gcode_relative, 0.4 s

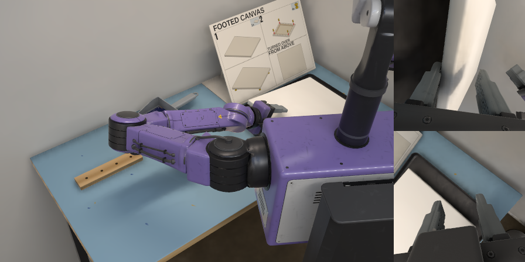R 569 -294 171, 54 0 -84, -17 -98 -10, 48. L 476 18 76, 46 -77 -44, 22 -38 90, 51. Base. Camera -577 367 1005, 74 -6 -68, -9 -100 -1

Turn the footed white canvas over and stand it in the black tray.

T2 G91 G1 X-4.0 Y6.8 Z-19.0 A0.0 B0.0 C0.0 S50.5
